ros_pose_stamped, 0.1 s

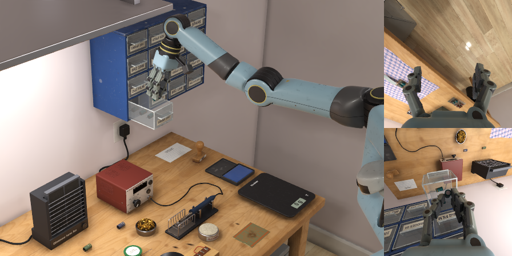R 609 -604 368, 28 5 -96, 72 65 24, 15. L 614 241 167, -2 0 -100, 0 100 0, 104. Camera 691 1149 1223, -10 -87 -48, -99 10 3
right_pose: {position: {x: 0.6090, y: -0.6043, z: 0.3681}, orientation: {x: 0.408, y: 0.901, z: 0.079, w: 0.119}}
right_gripper: {position: 0.0146}
left_pose: {position: {x: 0.6141, y: 0.2408, z: 0.1667}, orientation: {x: 0.000, y: -1.000, z: 0.001, w: 0.009}}
left_gripper: {position: 0.1040}

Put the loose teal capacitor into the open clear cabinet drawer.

right_pose: {position: {x: 0.6086, y: -0.6054, z: 0.3649}, orientation: {x: 0.409, y: 0.902, z: 0.074, w: 0.117}}
right_gripper: {position: 0.0101}
left_pose: {position: {x: 0.6140, y: 0.2410, z: 0.1669}, orientation: {x: 0.000, y: -1.000, z: 0.001, w: 0.009}}
